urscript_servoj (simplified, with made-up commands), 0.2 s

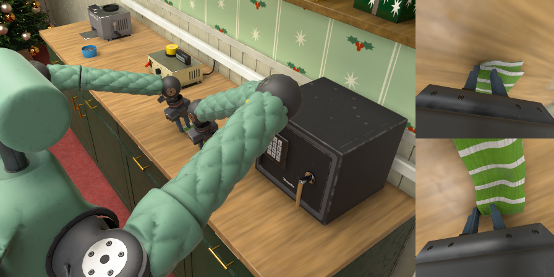R joints 104 0 -127 86 -86 50 14, 803 202 18, 23 6 -97, 92 -34 19, 26. L joints 81 56 -95 94 85 -64 -59, 847 366 18, 17 -16 -97, 97 -12 19, 27. Torso joints 719. Camera -107 -620 983, 60 53 -60, 66 -75 -1
right: servoj([1.8141, -0.0011, -2.2119, 1.4926, -1.4974, 0.8645, 0.2416])
right: rq_move(194)
left: servoj([1.4220, 0.9825, -1.6618, 1.6468, 1.4765, -1.1209, -1.0359])
left: rq_move(193)
set_torso([0.719])

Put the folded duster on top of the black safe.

right: servoj([1.8161, -0.0053, -2.2177, 1.4850, -1.5077, 0.8656, 0.2440])
right: rq_move(218)
left: servoj([1.4178, 0.9790, -1.6564, 1.6392, 1.4734, -1.1058, -1.0399])
left: rq_move(216)
